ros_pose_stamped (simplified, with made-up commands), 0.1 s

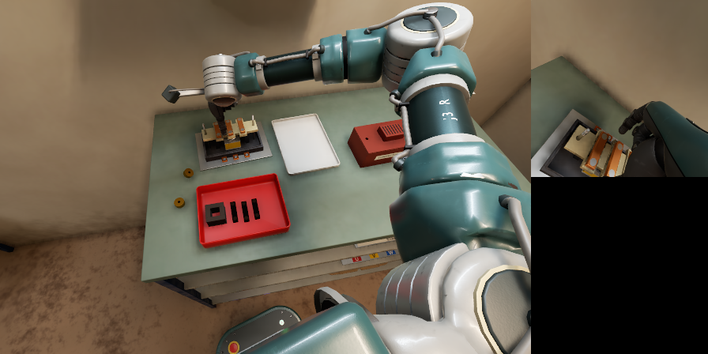R 619 -121 120, 0 1 -100, 99 -17 0, 42, tips 15 7 124, 14 84 125, 7 45 63, -10 42 56, -22 41 51. Base. Head -24 57. Camera 119 -31 605, 49 -22 -84, -41 -91 0
pose: {position: {x: 0.6190, y: -0.1211, z: 0.1200}, orientation: {x: -0.764, y: -0.645, z: -0.002, w: 0.003}}
gripper: {position: 0.0421}
thumb: {thumb_x: 0.0145, thumb_y: 0.0071, thumb_z: 0.1245}
index: {index_x: 0.0143, index_y: 0.0839, index_z: 0.1254}
middle: {middle_x: 0.0066, middle_y: 0.0445, middle_z: 0.0633}
ring: {ring_x: -0.0099, ring_y: 0.0423, ring_z: 0.0563}
little: {little_x: -0.0220, little_y: 0.0410, little_z: 0.0511}
base: {forward: 0.0000, left: 0.0000, turn_left: 0.000}
head: {pan: -0.421, tilt: 1.001}

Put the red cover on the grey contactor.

pose: {position: {x: 0.5992, y: -0.1637, z: 0.1364}, orientation: {x: -0.764, y: -0.645, z: -0.002, w: 0.004}}
gripper: {position: 0.0493}
thumb: {thumb_x: 0.0155, thumb_y: 0.0032, thumb_z: 0.1245}
index: {index_x: 0.0143, index_y: 0.0902, index_z: 0.1253}
middle: {middle_x: 0.0066, middle_y: 0.0446, middle_z: 0.0700}
ring: {ring_x: -0.0099, ring_y: 0.0409, ring_z: 0.0613}
little: {little_x: -0.0215, little_y: 0.0400, little_z: 0.0550}
